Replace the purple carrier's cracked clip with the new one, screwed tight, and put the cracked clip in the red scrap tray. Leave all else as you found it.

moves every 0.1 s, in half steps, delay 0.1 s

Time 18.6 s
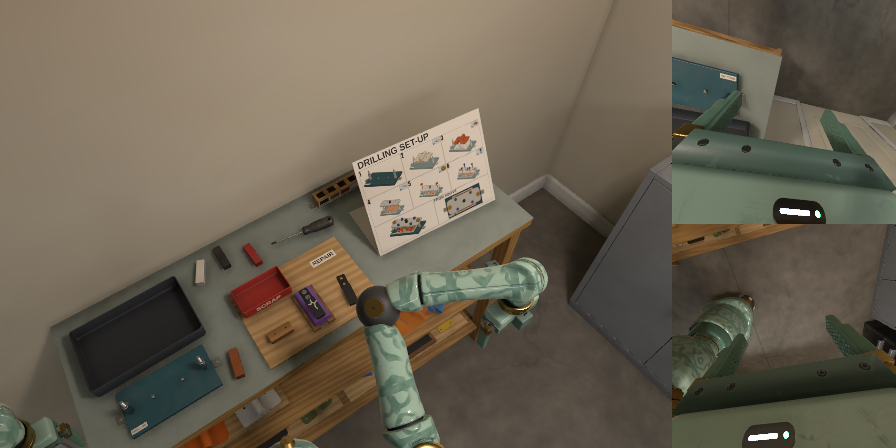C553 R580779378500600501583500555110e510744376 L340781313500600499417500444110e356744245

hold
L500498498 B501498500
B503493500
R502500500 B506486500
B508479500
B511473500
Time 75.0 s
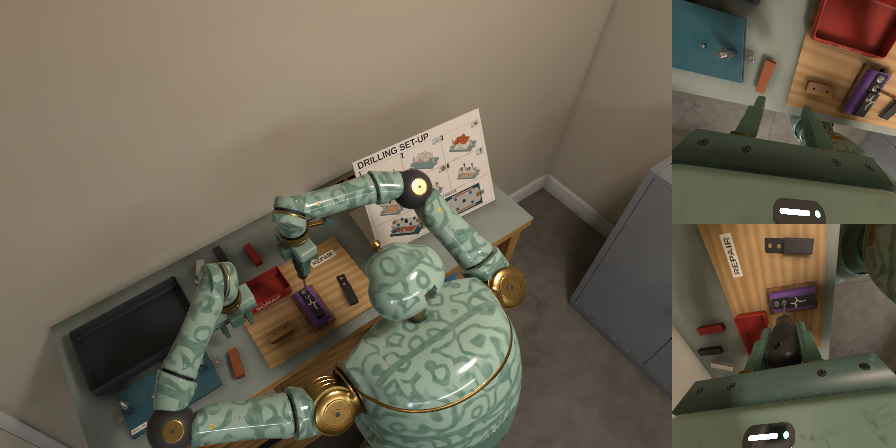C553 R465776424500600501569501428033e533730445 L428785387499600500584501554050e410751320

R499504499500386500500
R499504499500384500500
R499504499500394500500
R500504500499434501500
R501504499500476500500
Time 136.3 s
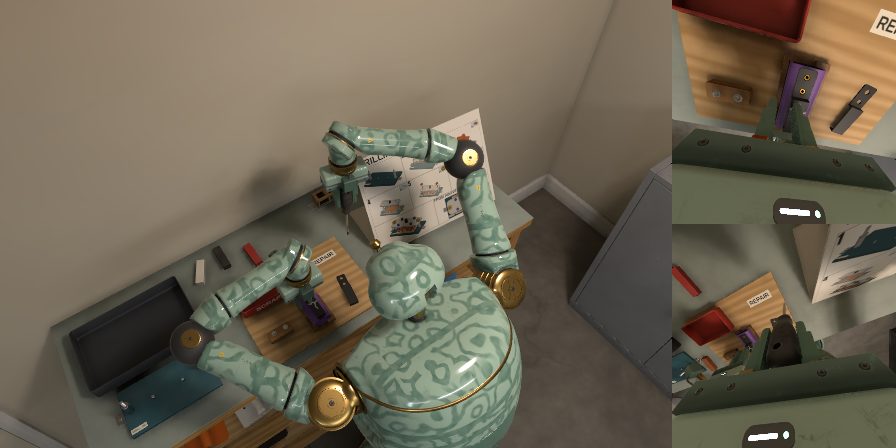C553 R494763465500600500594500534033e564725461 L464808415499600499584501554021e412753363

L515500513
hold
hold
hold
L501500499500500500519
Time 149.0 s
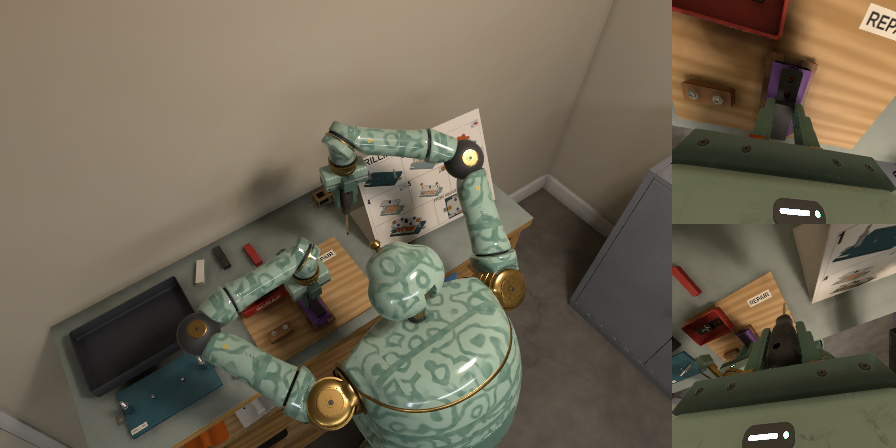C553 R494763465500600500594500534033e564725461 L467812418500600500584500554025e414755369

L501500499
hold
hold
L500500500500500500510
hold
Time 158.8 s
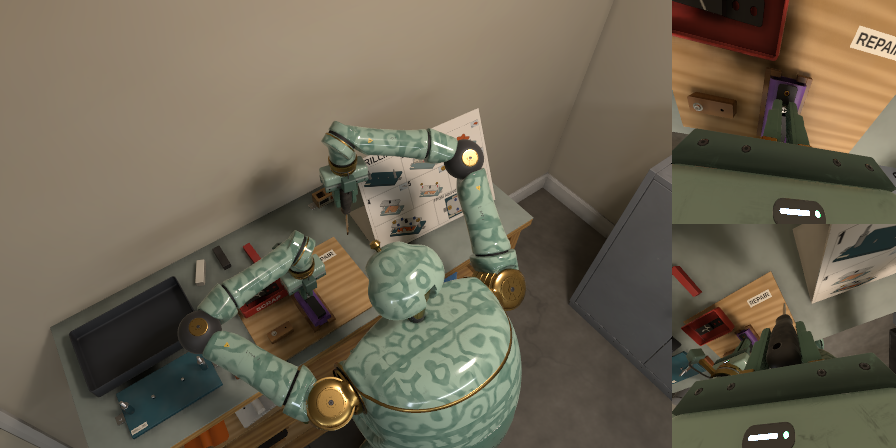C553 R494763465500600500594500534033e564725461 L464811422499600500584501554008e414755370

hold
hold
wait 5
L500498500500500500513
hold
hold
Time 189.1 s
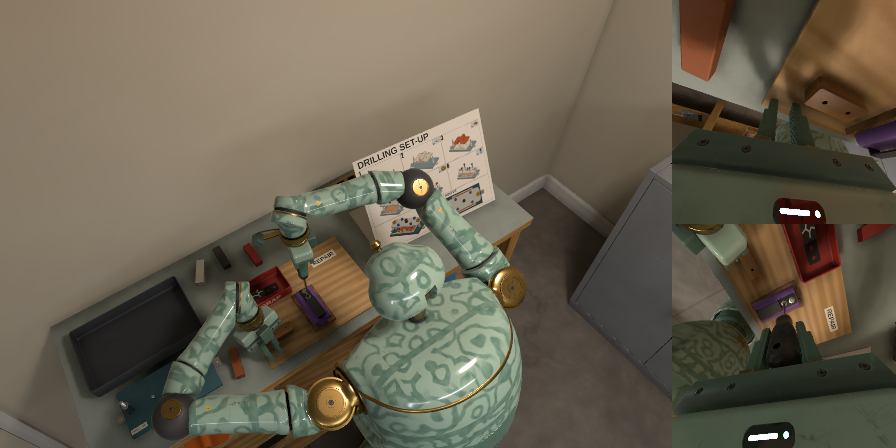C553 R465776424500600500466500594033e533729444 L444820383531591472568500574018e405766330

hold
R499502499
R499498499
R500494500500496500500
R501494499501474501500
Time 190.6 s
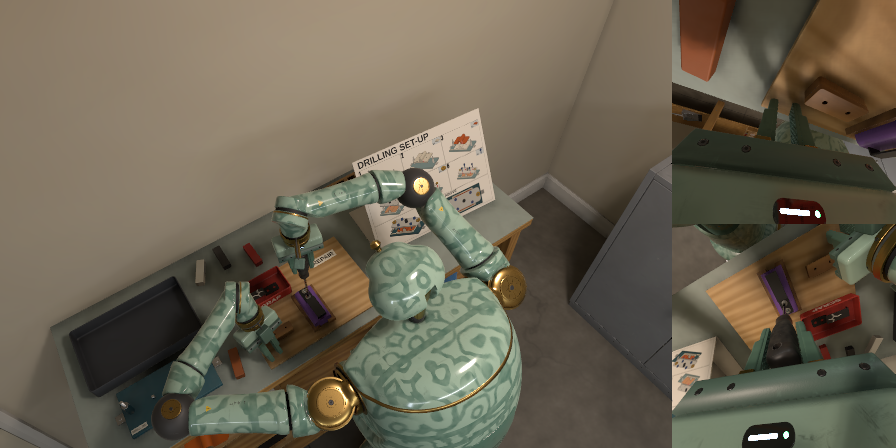C553 R465776423500600500412500453033e534729444 L444820383531591472568500574018e405766330

R500500500501382501500
R500500500500382503500
R501500501500382503500
R501498501501384501500
R499498501501384501500
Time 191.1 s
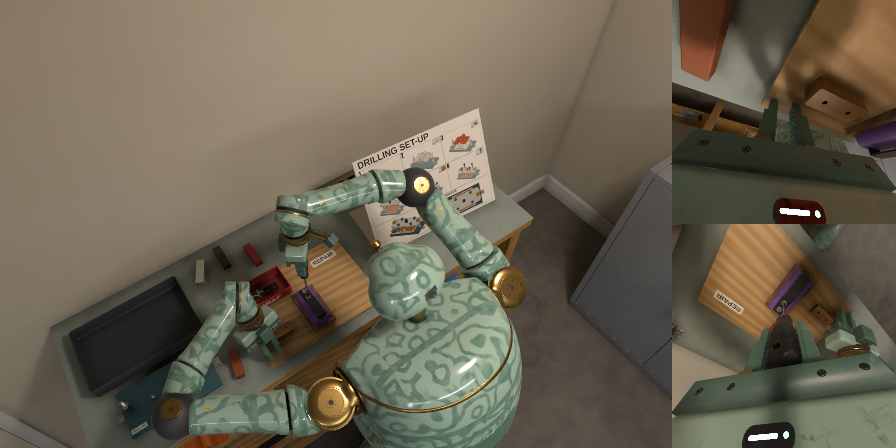C553 R466776424500600500504500400033e534730445 L444820383531591472568500574018e405766330

R499498501500384500500
R499500501499382501500
R499500499500382503500
R500498500501384501500
R500498500501382501500
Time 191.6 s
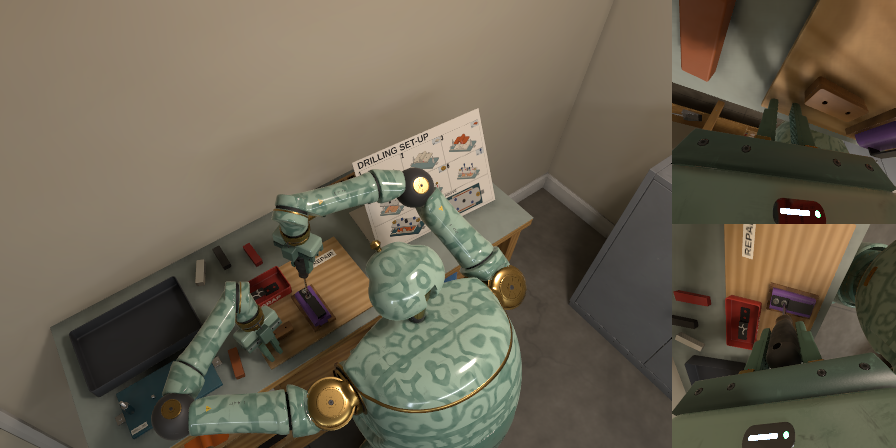C553 R465776424500600500592500460033e534730445 L444820383531591472568500574018e405766330

R497500500500392503500
R497504500500434500500
R500508500500484500500
R501506499500544500500
R503504500500590497500
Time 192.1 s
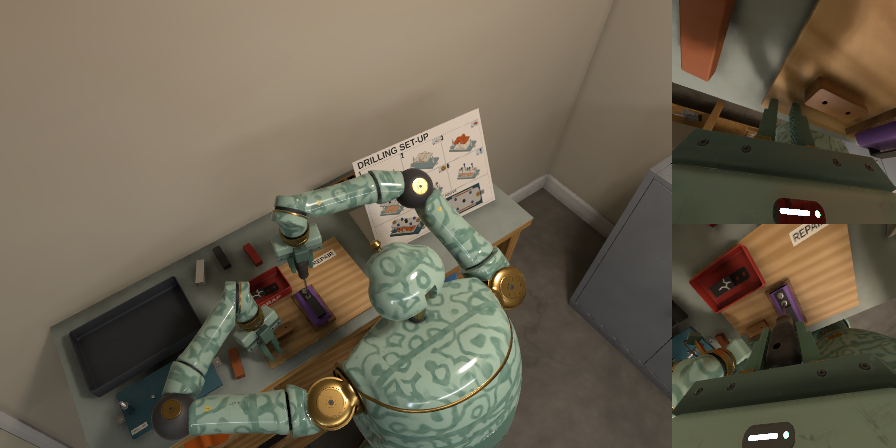C553 R465776424500600500595500531033e534730445 L444820383531591472568500574018e405766330

R501504501500608497500
R503504500500614497500
R501504499500614497500
R501504499500614497500
R501504499500614497500
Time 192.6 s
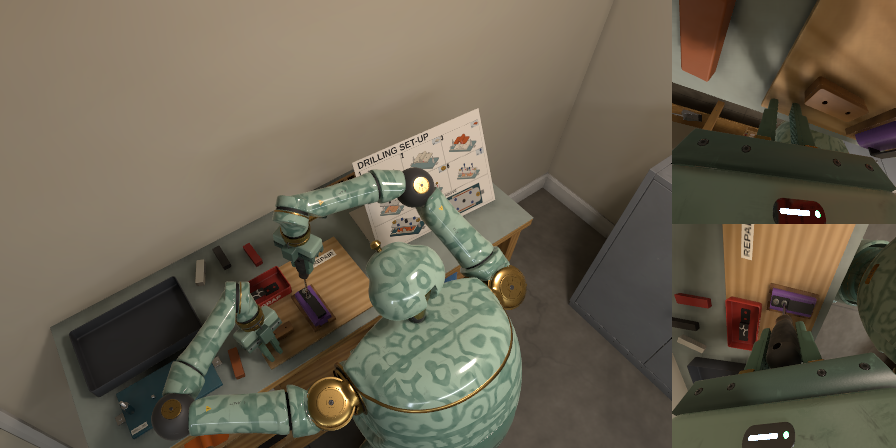C553 R465776424500600500579500439033e534730445 L444820383530591472568500574018e405766330

R501504499500614497500
R501504499500614497500
R500504497500614497500
R500504497500614497500
R500504497500614497500
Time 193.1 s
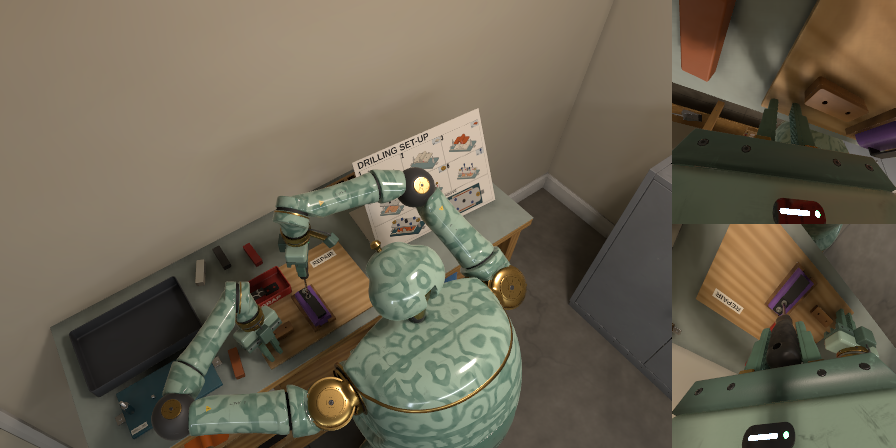C553 R466776424500600500484500401033e534730445 L444820383530591472568500574018e405766330

R500504497499614499500
R499504499499614499500
R499504499500614497500
R499504499500614497500
R499504499499614499500e497506503
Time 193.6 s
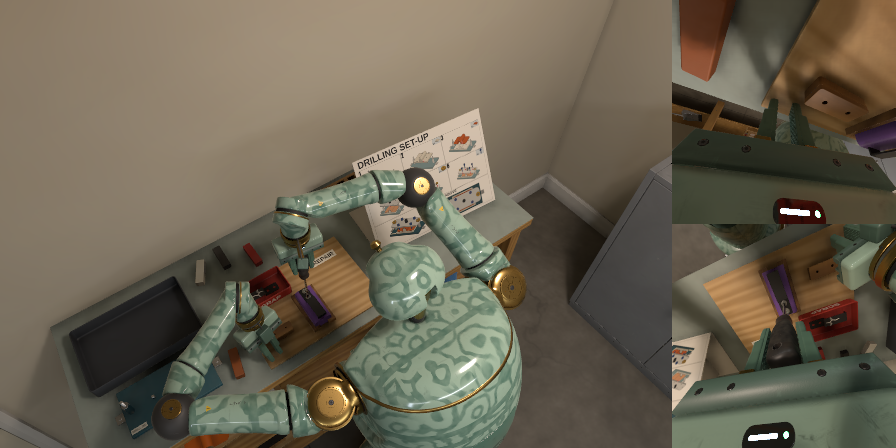C553 R465776423500600501406500467033e534729444 L444820383531591472568500574018e405766330

R499504501499614499500
R499504501499616499500
R499504501500614497500
R499504501500614497500
R499504501500608497500
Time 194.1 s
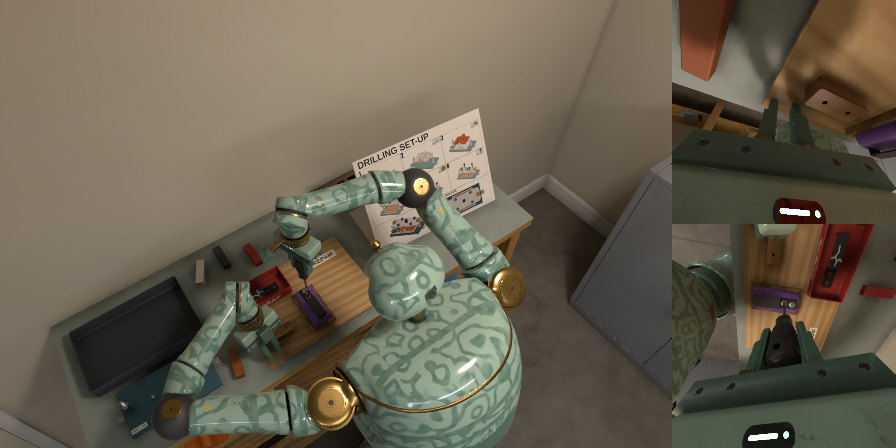C553 R465776423500600500425500567033e534729444 L444820383530591472568500574018e405767330

R500504500499568499500
R500504500500524500500
hold
hold
R500498500
R500494500500496500500
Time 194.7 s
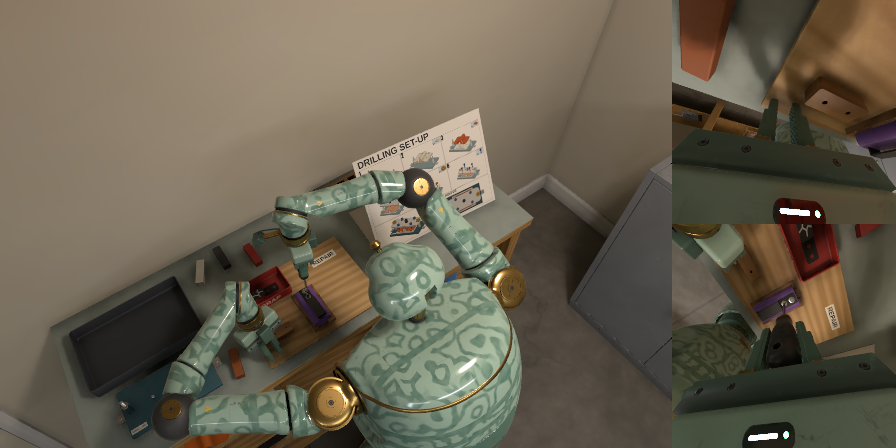C553 R465776424500600500468500595033e534729444 L444820383530591472568500574018e405767330

R501494499500474500500
R500498497500448500500
R500500497501418501500
R501498499501394501500
R503498500501384501500
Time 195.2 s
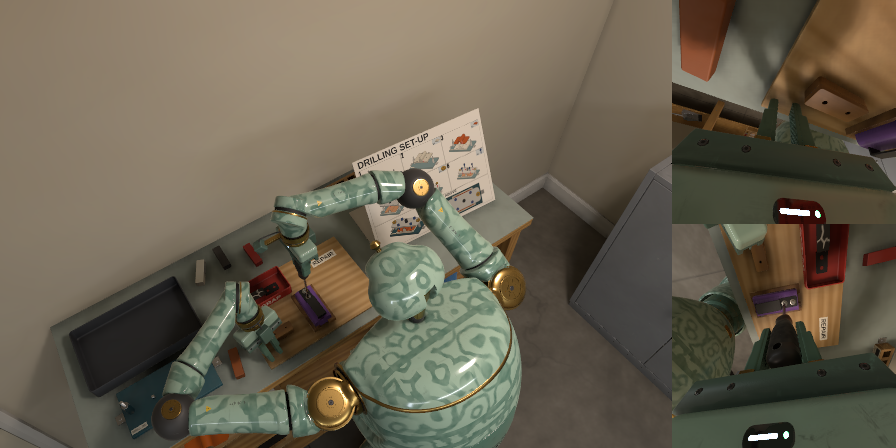C553 R465776423500600500434500575033e534729444 L444820383531591472568500574018e405767330

R501500499500384503500
R501500499500384503500
R503498500501384501500
R501498501501384501500
R501500501501384501500
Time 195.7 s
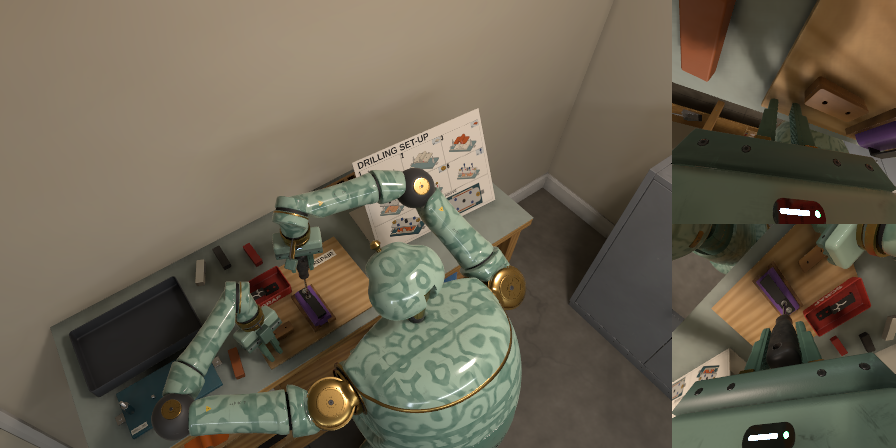C553 R466776423500600500403500474033e534729444 L444820383531591472568500574018e405767330

R501500501500382503500
R501498501500382503500
R501498501501382501500
R500500500501384501500
R499500501500382500500
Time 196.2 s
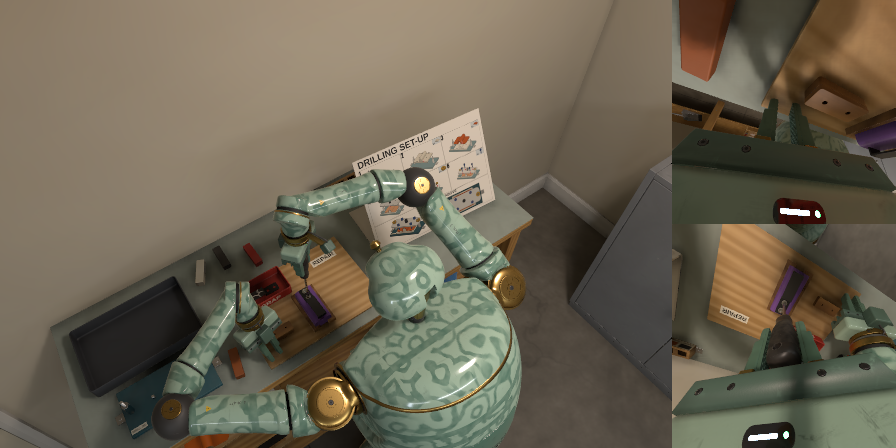C553 R466776424500600501481501402033e534730445 L444820383531591472568500574018e405767330

R499500501499382501500
R499500501500384503500
R499498501500382503500
R500498500501382501500
R500500500501384501500
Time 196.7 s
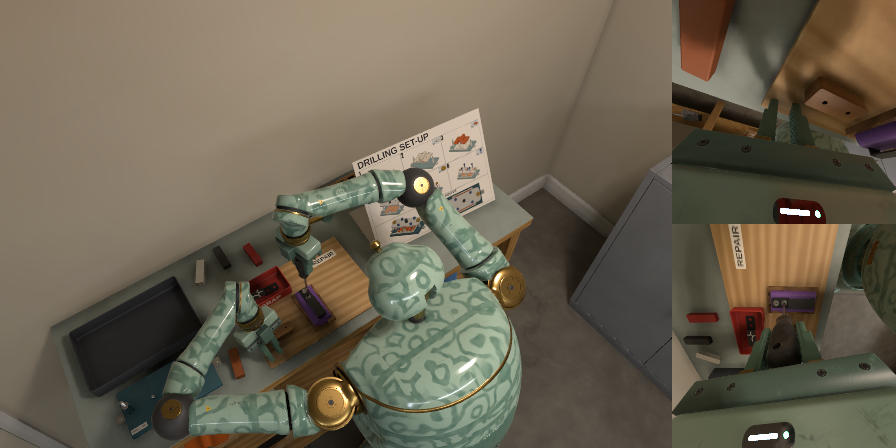C553 R465776424500600500581500441033e534730445 L444820383531591472568500574018e405767330

R497500500501382501500
R497500500500392503500
R500502500500434500500
R500506500500484500500
R501506499500544500500
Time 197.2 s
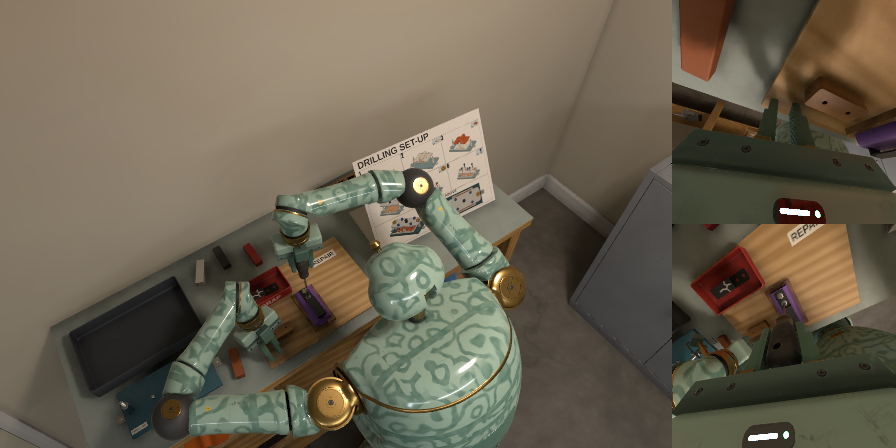C553 R465776424500600500595500532033e534730445 L444820383531591472568500573018e405767330

R503504500500590497500
R503504500500610497500
R503504500500614497500
R501504499500614497500
R501504499499614496500
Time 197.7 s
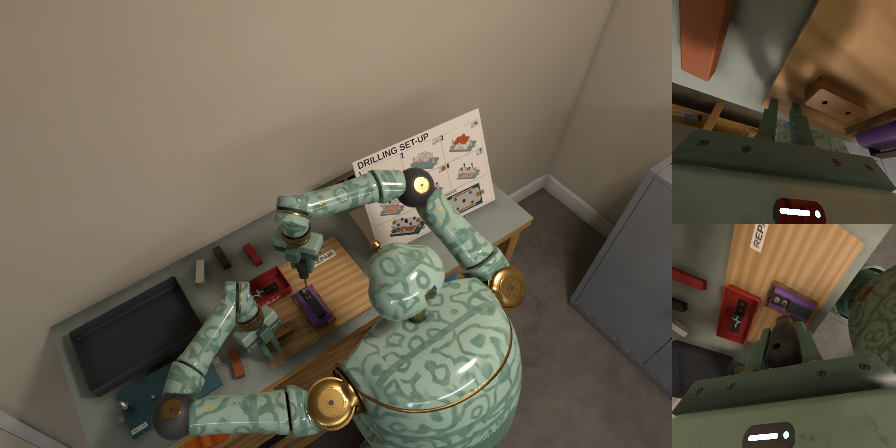C553 R466776424499600500591501458033e534730446 L444820383530591472568500573018e405767330

R501504499500614497500
R501504499500616497500
R501504499500614497500
R501504499500614497500
R500504497500614497500
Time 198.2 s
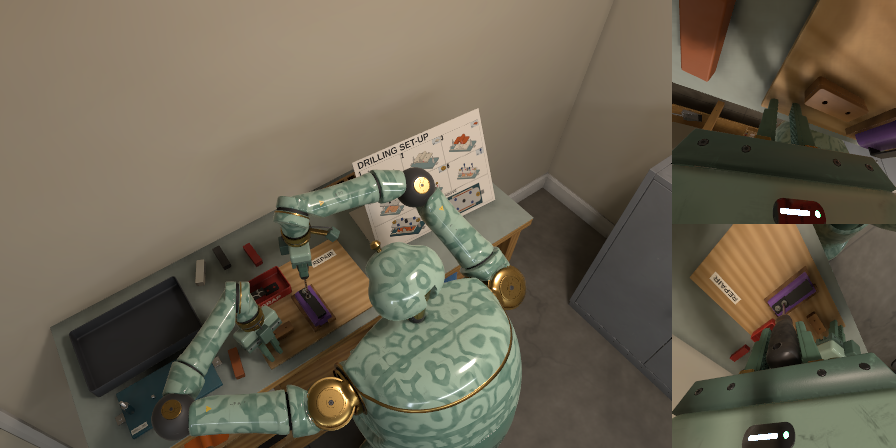C553 R466776424499600500506500400033e534730445 L444820383531591472568500574018e405767330

R500504497500614497500
R500504497500614497500
R499504499497614497500
R499504499497614497500
R499504499500616497500e497506503
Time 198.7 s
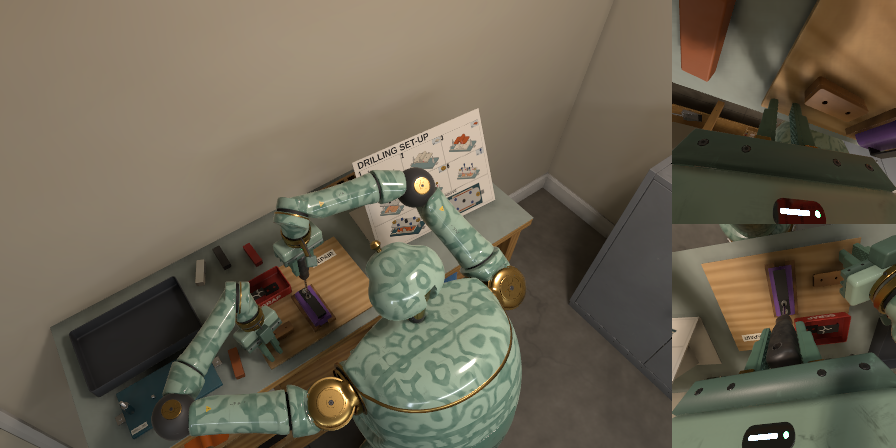C553 R466776424499600500415500447033e534730445 L444820383530591472568500574018e405767330

R499504499500614497500
R497504500499614499500
R499504501499614499500
R499504501499614499500
R499504501500616497500
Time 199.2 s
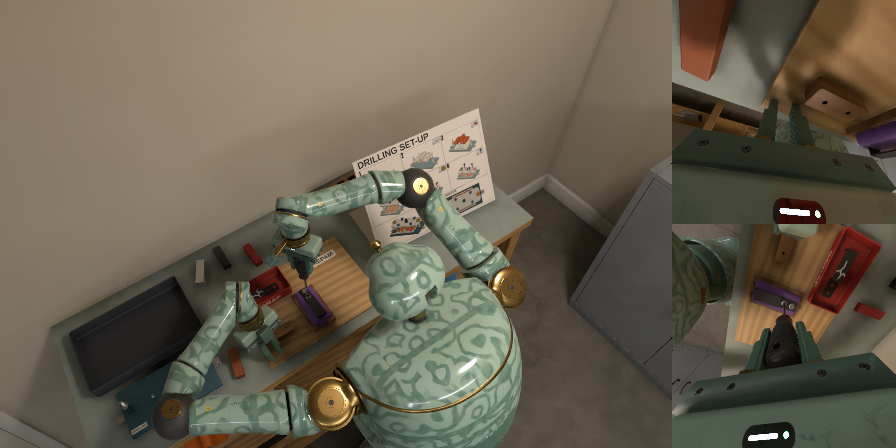C553 R465777423500600500413499549033e534730445 L444820383530591472568500574018e405766330

R499504501500608497500
R500504500500566497500
R500504500500524500500
hold
hold
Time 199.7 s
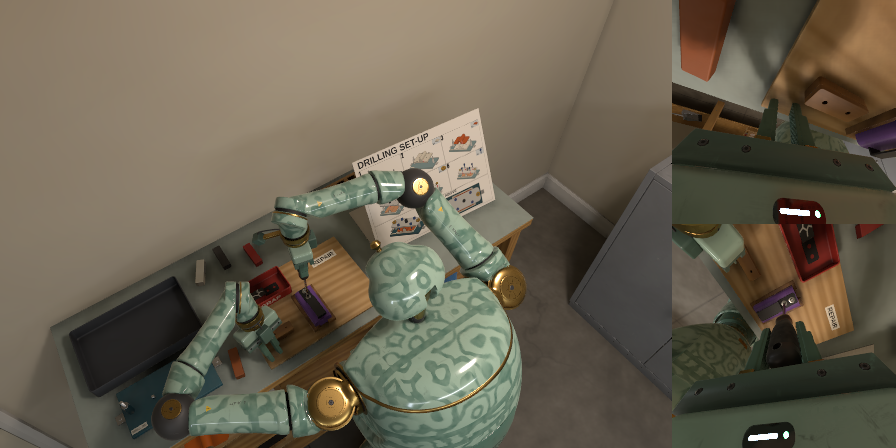C553 R465777424500600500468499595033e534730444 L444820383531591472568500574018e405766330

R500498500
R500494500500496500500
R500494500500474500500
R501498499500448500500
R501500499500418500500
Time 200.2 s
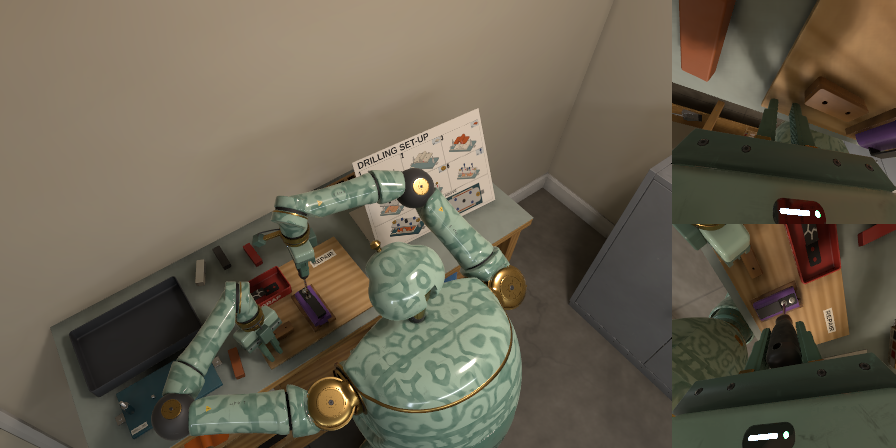C553 R465776424500600500455500589033e534729444 L444820383531591472568500574018e405766330

R501498499501394501500
R501498499501384501500
R501498499500382503500
R501500499500382503500
R501500501501382501500
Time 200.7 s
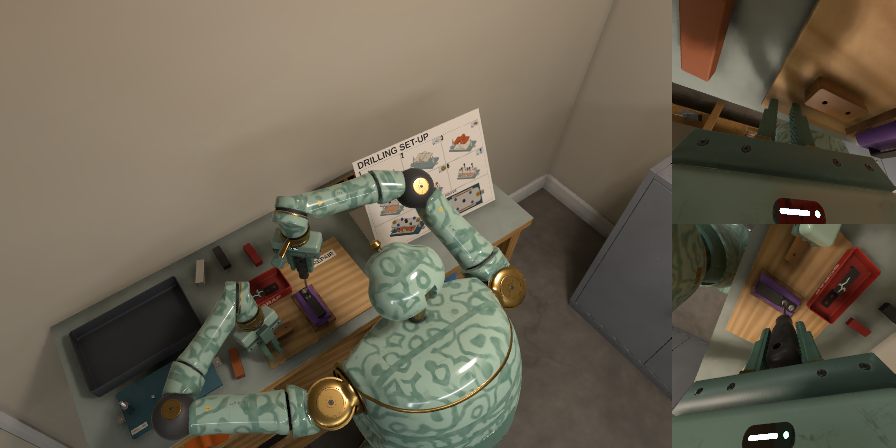C553 R465776423500600500400500507033e534730444 L444820383531591472568500574018e405766330

R501498501501384501500
R501498499500384503500
R501500499500382503500
R501500501501384501500
R500498503501384501500
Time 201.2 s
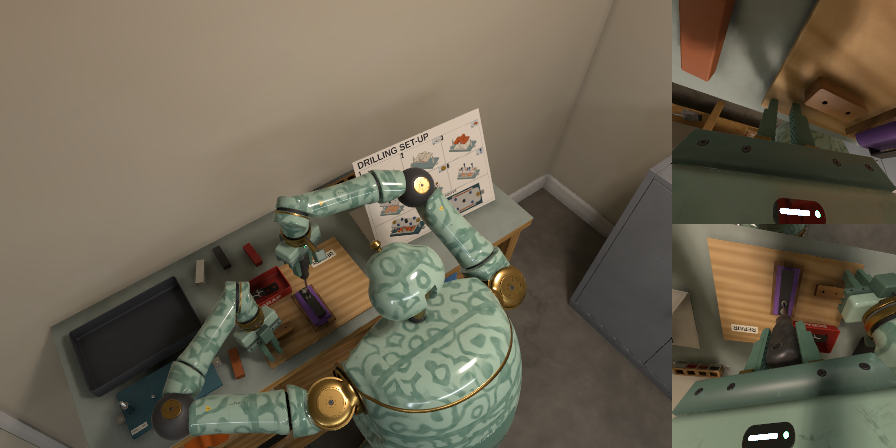C553 R466776423500600500450500413033e534730445 L444820383531591472568500574018e405766330

R500498503500384503500
R500500500500382503500
R500500500501382501500
R499498501501384501500
R499498501500384500500
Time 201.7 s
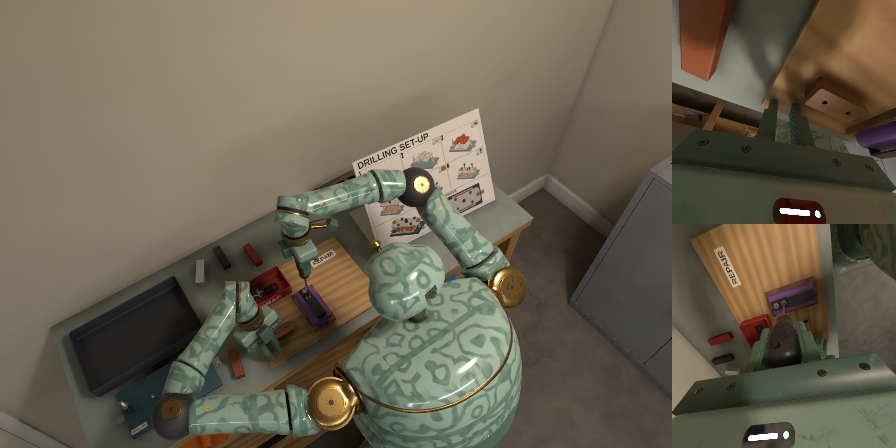C553 R466776424500600501557501418033e534730445 L444820383531591472568500574018e405766330

R499500501500384500500
R499500501500384503500
R499500499500382503500
R499500499501390501500
R499504499501434501500
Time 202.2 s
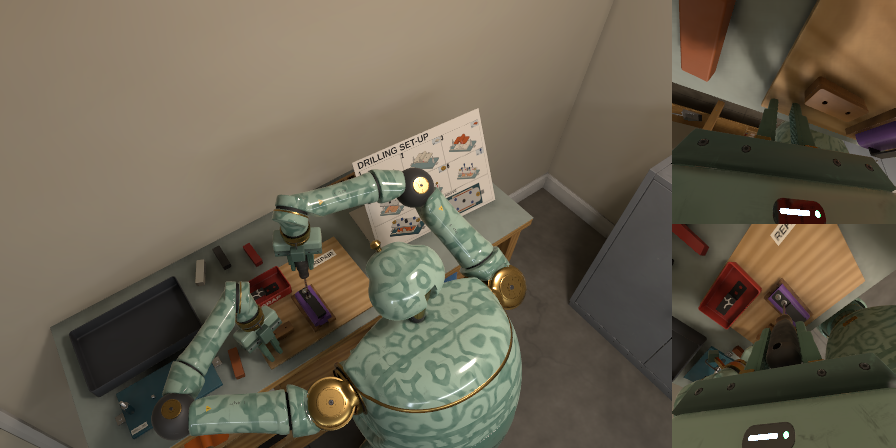C553 R465776424500600500599500515033e534730445 L444820383531591472568500574018e405766330

R500506500500486500500
R501504501499544499500
R503504500500590497500
R503504500500610497500
R503504500500612497500
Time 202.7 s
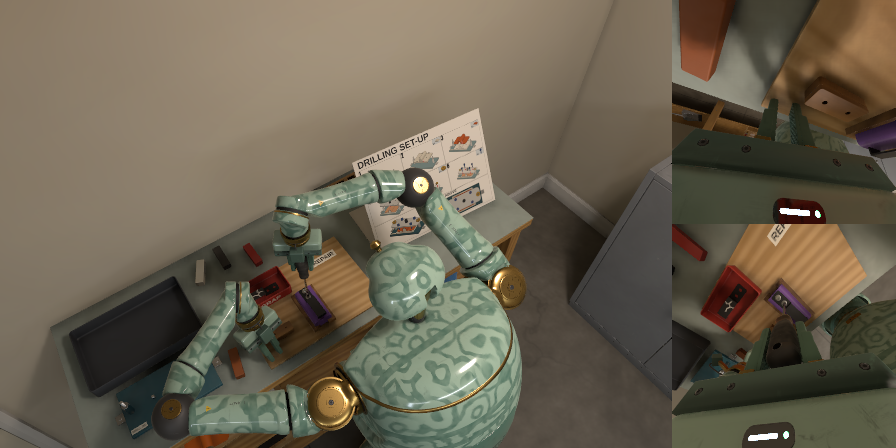C553 R465777424499600500599501488033e534731446 L444820383531591472568500574018e405766330

R503504500500614497500
R501504499500614497500
R501504499499614496500
R501504499499614496500
R503504497500614497500
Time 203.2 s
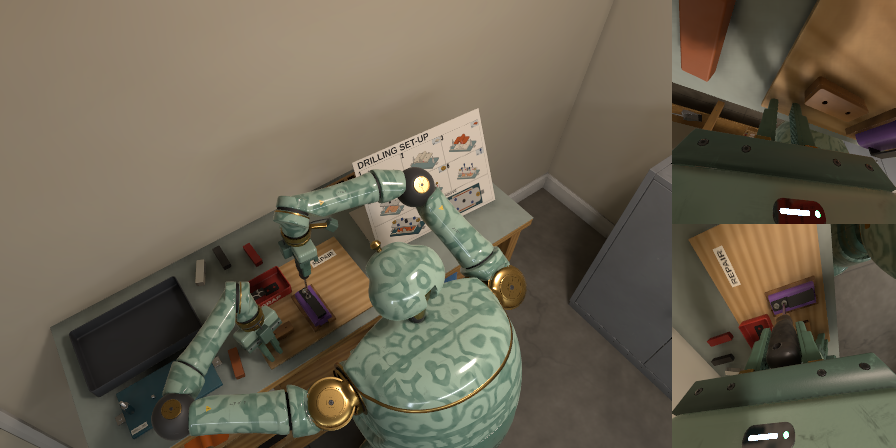C553 R466777424499600500537500407033e534730446 L444820383531591472568500574018e405766330

R501504496500614497500
R500504497499614496500
R500504497499614496500
R500504497500614497500
R500504497500614497500e496506501
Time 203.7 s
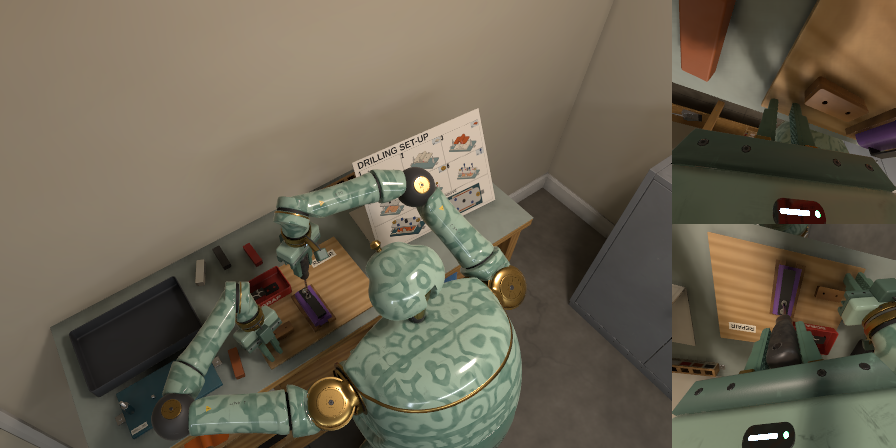C553 R466777424499600500436500423033e534730445 L444820383531591472568500574018e405766330

R499504499499614496500
R499504499499612496500
R499504499500614497500
R499504499500612497500
R499504501499614499500
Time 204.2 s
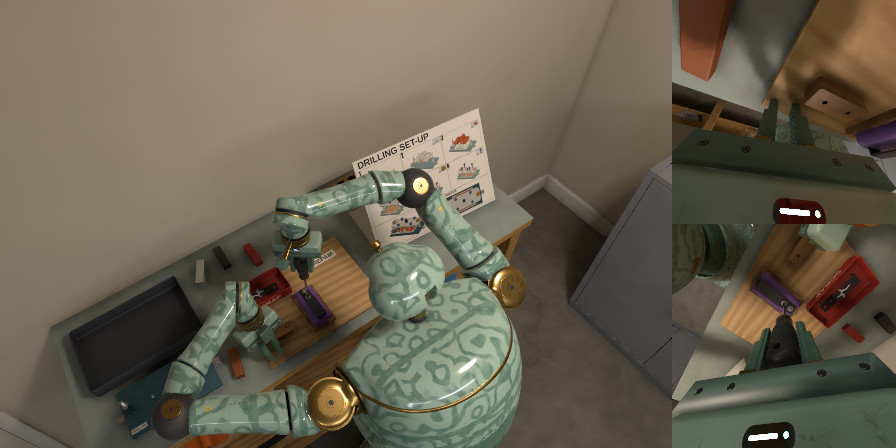C553 R465777423500600501402500520033e534730445 L444820383530591472568500574018e405766330

R499504501499614499500
R499504501500614497500
R500504500500606497500
R500504500500566497500
R500504500499524499500
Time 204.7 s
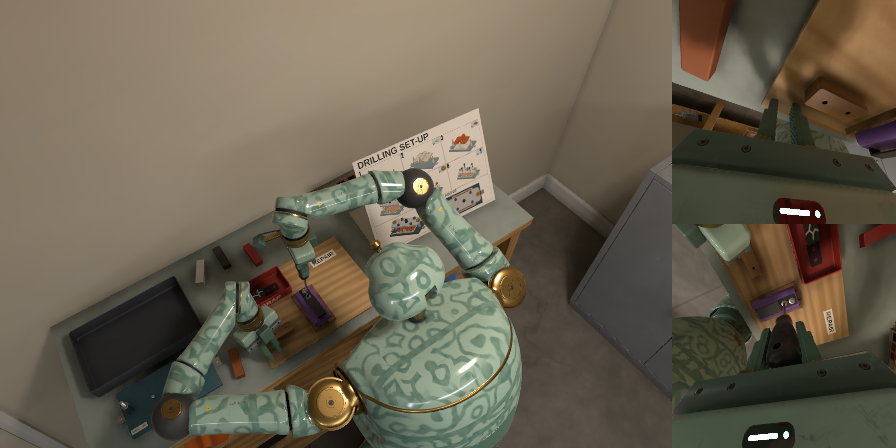C553 R465777424500600500464499593033e534730445 L444820383531591472568500574018e405766330

hold
hold
R501498499
R501494499500496500500
R500494500500474500500
R500496500500446500500
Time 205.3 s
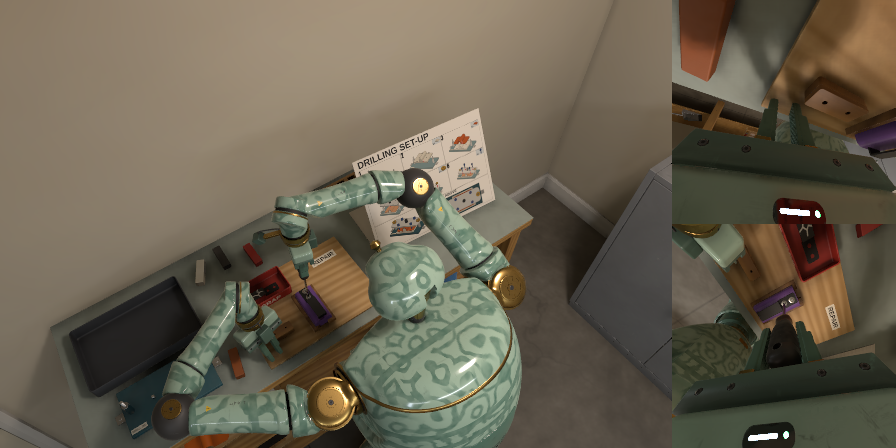C553 R465776424500600500467500594033e534730445 L444820383531591472568500574018e405766330

R501500499501418501500
R501500499501396501500
R501498499501384501500
R501498499500382503500
R501500499500384503500
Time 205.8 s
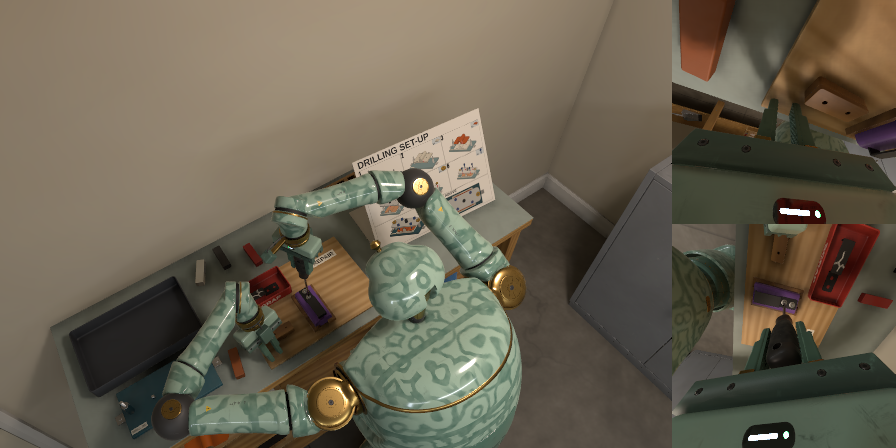C553 R465776424500600500408500540033e534730444 L444820383531591472568500574018e405766330

R501500499501384501500
R501498501501384501500
R501498501500382503500
R501500501500382503500
R501500501501384501500
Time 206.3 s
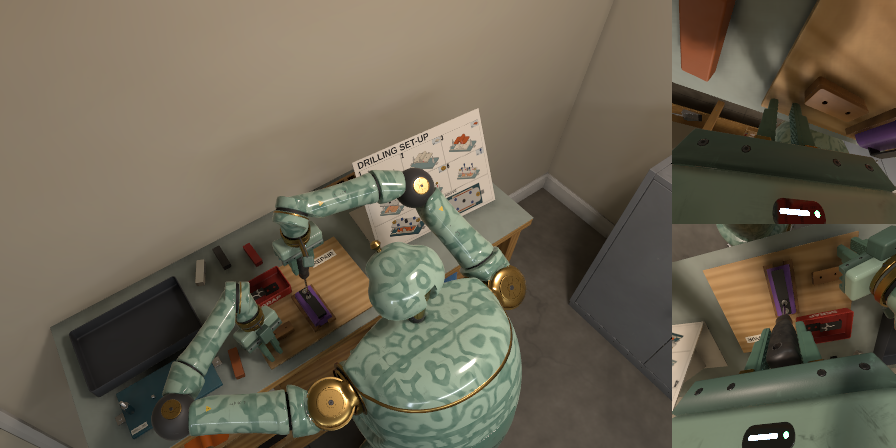C553 R466776424500600500424500435033e534730445 L444820383531591472568500574018e405766330

R501498501501382501500
R500498500500382503500
R499500501499382501500
R499500501501382501500
R499500501501384501500
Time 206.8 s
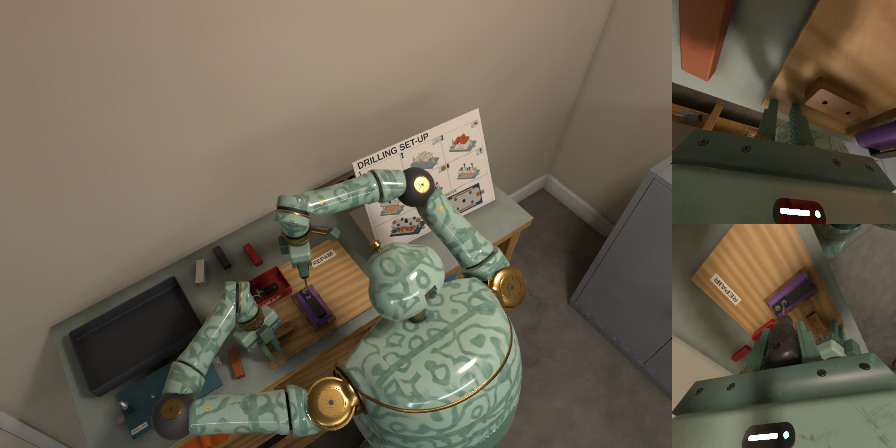C553 R466776424500600500526500403033e534730446 L444820383531591472568500573018e405766330

R499498501501384501500
R499498501500382503500
R500498500500382503500
R500500500501384501500
R499500499501390501500
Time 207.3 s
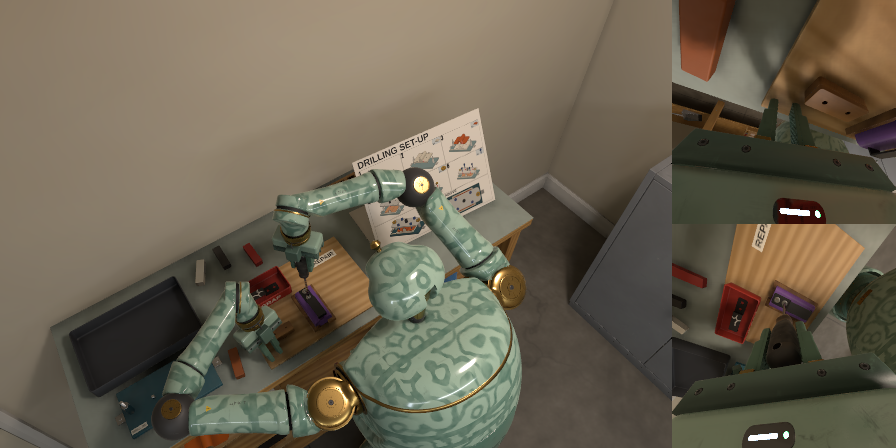C553 R466776424499600500598501481033e534730446 L444820383531591472568500573018e405766330

R499504499500432500500
R500508500
R500508500
hold
hold
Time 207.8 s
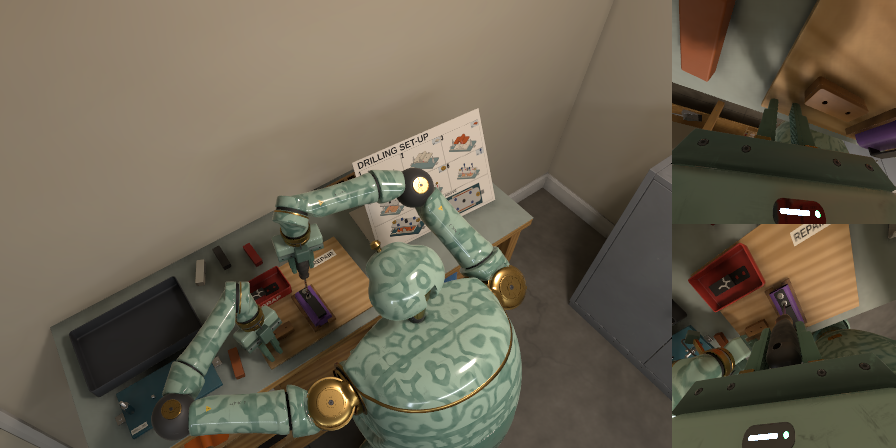C553 R465777424499600500594501534033e534731446 L444820383530591472568500573018e405766330

R500504500501538499500 L500506500
R501504501500576497500
R501504501500588497500
R501504501500588497500
R503504500500590497500
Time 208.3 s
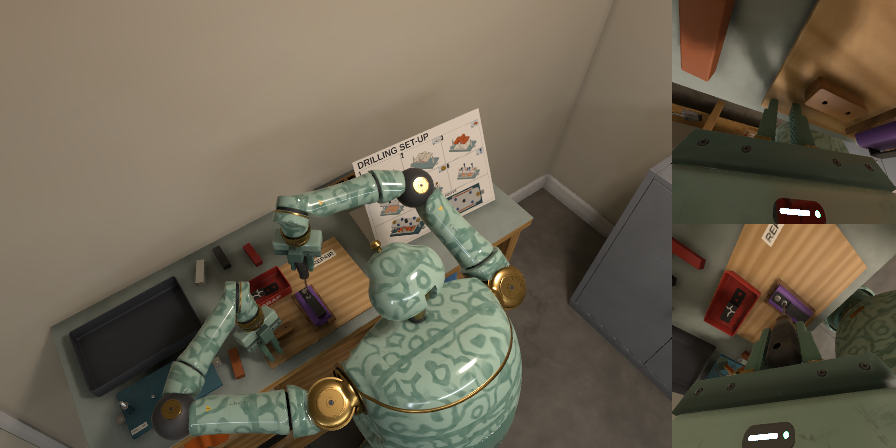C553 R465777424500600500598500482033e534731446 L444820383531591472568500573018e405766330

R503504500500592497500
R501504499500590497500
R501504499500590497500
R501504499500592497500
R501504499500590497500
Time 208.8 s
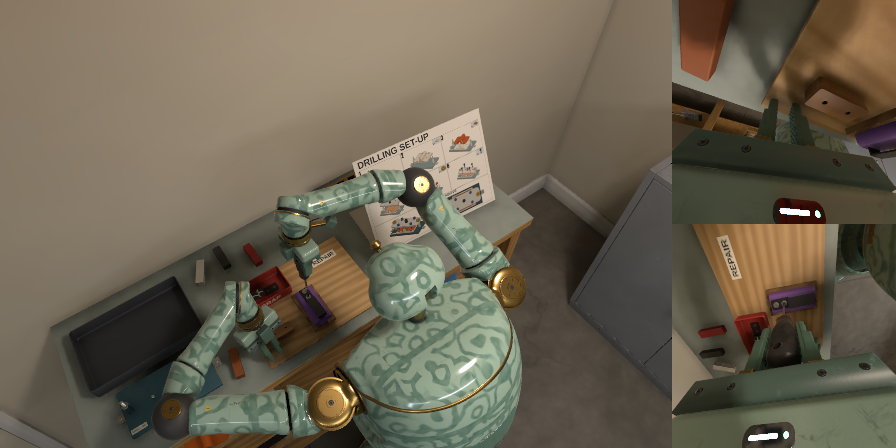C553 R466777424499600500552500414033e534730446 L444820383531591472568500573018e405766330

R501504499500590497500
R501504499500586497500
R500504500500566497500
R500500500500488500500 L500500500
hold
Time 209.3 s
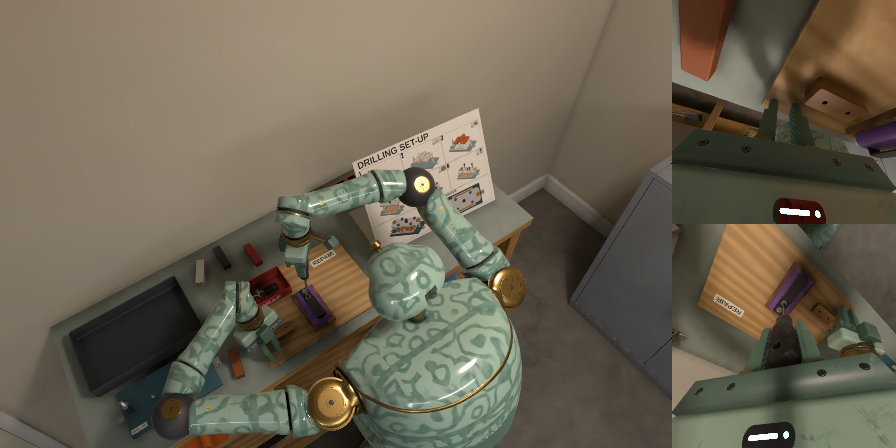C553 R466777424499600500490500400033e534730446 L444820383531591472568500573018e405766330

hold
hold
hold
R500502500500514500500 L500502500
R499504499500530500500 L500504500
R499504499500534500500
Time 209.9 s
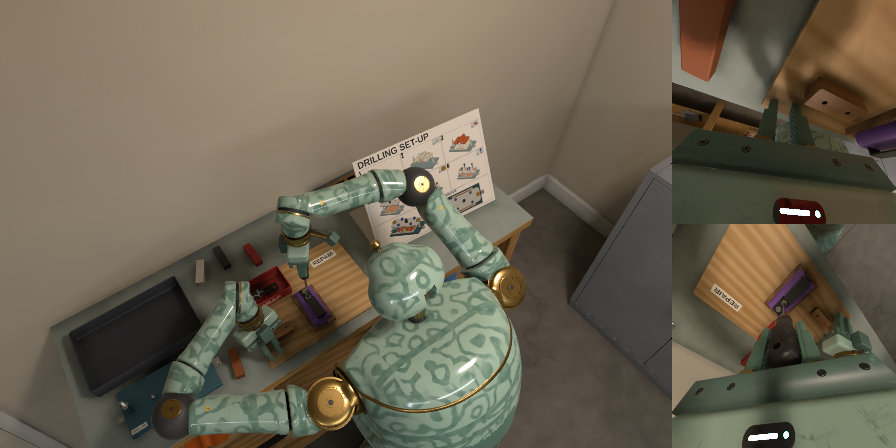C553 R466777424499600500498500400033e535730446 L444820383531591472568500573018e405766330

R499504499500534500500
R499504499499536499500
R499504499499536499500
R500504500500524500500
hold
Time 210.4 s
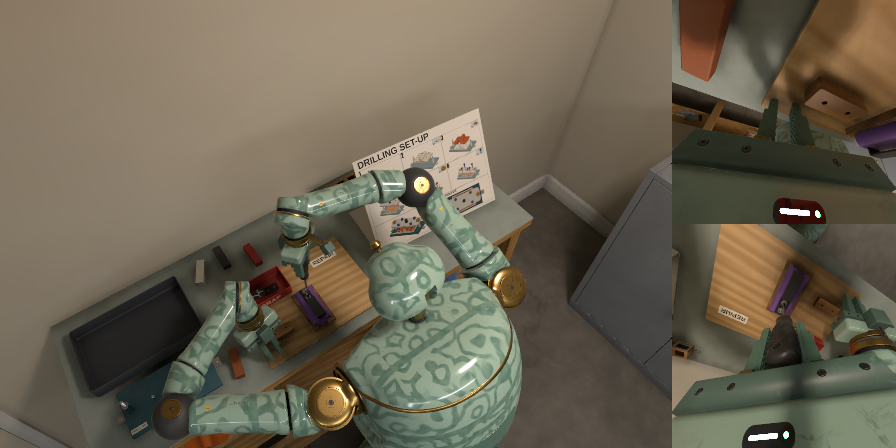C553 R466777424499600500468500405033e534730445 L444820383531591472568500573018e405766330

hold
hold
R499504501500494500500
R499502501500484500500
R500490500500486500500
